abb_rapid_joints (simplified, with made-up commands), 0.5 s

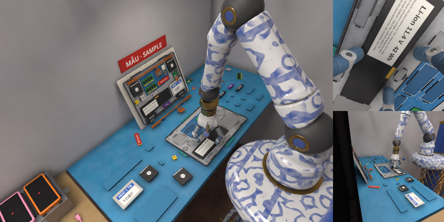R joints 6 36 -4 131 10 14 -19, 392 -58 33, 0 0 -100, 100 0 0, 74, tips 0 -45 147, 39 23 147, -39 23 147. Torso joints 578. Base. Camera 40 474 775, 56 -49 -67, -73 -67 -12
MoveAbsJ [6.2,35.8,-4.1,130.8,9.9,13.6,-19.0], v10, fine, tool0;
g_MoveTo 73.7;
Set_thumb [0.0,-44.9,147.0];
Set_index [38.7,22.7,146.9];
Set_middle [-38.9,22.5,146.7];
Set_torso [577.6];
Set_base [0.0,0.0,0.0];

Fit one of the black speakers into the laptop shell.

MoveAbsJ [9.1,33.9,-4.5,129.7,8.7,16.6,-21.0], v50, fine, tool0;
g_MoveTo 48.5;
Set_thumb [0.0,-30.6,147.0];
Set_index [27.0,15.7,146.9];
Set_middle [-27.2,15.8,146.8];
Set_base [-0.2,0.2,0.0];
